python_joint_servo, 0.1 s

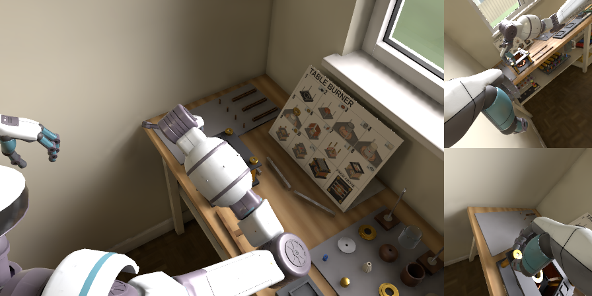R joints 72 43 -39 119 35 -99 56, 714 -210 131, 0 2 -100, 98 -18 -1, 18, tips 20 38 153, 34 78 154, 8 75 153. L joints 121 75 -83 137 97 -60 4, 500 177 256, 1 0 -100, -50 86 -1, 58, tips 21 -19 153, 30 -97 154, 6 -97 155. Torso joints 452. Base. Camera -123 -447 1100, 66 10 -75, 15 -99 0
right.servo_j([1.248, 0.754, -0.682, 2.073, 0.614, -1.725, 0.977])
right.gripper.move(0.018)
right.move_thumb(0.020, 0.038, 0.153)
right.move_index(0.034, 0.078, 0.154)
right.move_middle(0.008, 0.075, 0.153)
left.servo_j([2.118, 1.301, -1.445, 2.390, 1.699, -1.047, 0.067])
left.gripper.move(0.058)
left.move_thumb(0.021, -0.019, 0.153)
left.move_index(0.030, -0.097, 0.154)
left.move_middle(0.006, -0.097, 0.155)
torso.move(0.452)
base.move(0.000, 0.000, 0.000)

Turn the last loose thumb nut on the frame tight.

right.servo_j([1.273, 0.682, -0.714, 2.064, 0.479, -1.920, 1.183])
right.move_thumb(0.021, 0.038, 0.153)
right.move_index(0.033, 0.079, 0.154)
right.move_middle(0.008, 0.076, 0.153)
left.servo_j([2.119, 1.300, -1.445, 2.392, 1.698, -1.047, 0.070])
left.move_thumb(0.022, -0.019, 0.153)
left.move_index(0.030, -0.098, 0.155)
left.move_middle(0.006, -0.097, 0.154)
